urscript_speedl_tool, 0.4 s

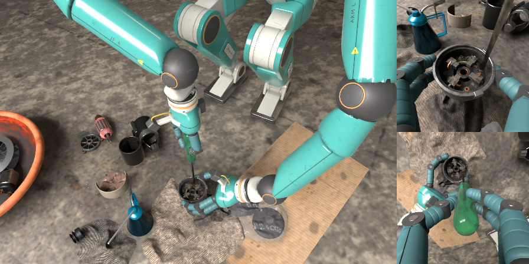R -43 583 430, 2 100 1, -45 0 89, 13, tips 0 -15 145, 12 13 145, -12 18 146. L -43 765 404, -83 49 26, 31 2 95, 72, tips 0 46 145, 12 -43 146, -12 -43 146. Camera 846, -3 78 63, 100 4 0

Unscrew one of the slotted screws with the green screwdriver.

speedl(in_tool([-0.002, 0.001, -0.018, 0.00, 0.00, 0.28]), a=5) # right
rq_move(255) # right
set_thumb([0.000, 0.000, 0.000]) # right
set_index([0.000, 0.000, 0.000]) # right
set_middle([0.000, -0.001, -0.003]) # right
speedl(in_tool([0.000, 0.001, 0.001, 0.03, 0.00, -0.02]), a=5) # left
rq_move(139) # left
set_thumb([0.000, 0.000, 0.000]) # left
set_index([0.000, 0.000, 0.000]) # left
set_middle([0.000, 0.000, 0.000]) # left
